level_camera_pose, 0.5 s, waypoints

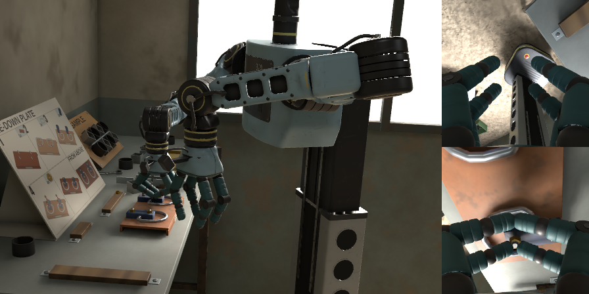R -151 513 1452, 1 100 0, -96 1 28, 0, tips 19 -7 107, 19 6 107, -19 9 109, -19 -10 109. L -26 375 987, 1 100 -1, -70 1 72, 33, tips 19 25 131, 19 -25 131, -19 -25 131, -19 25 131. Base. Camera 546, 1 24 97, 100 -4 0
R462628613501600500404501528000t500500500i500500500m500500500r500500500 L494594497501600499430501572033t500500500i500500500m500500500r500500500 B500500500

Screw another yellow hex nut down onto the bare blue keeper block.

R460628615500600500444500583000t500502499i500496498m500493495r500507495 Lm500499500
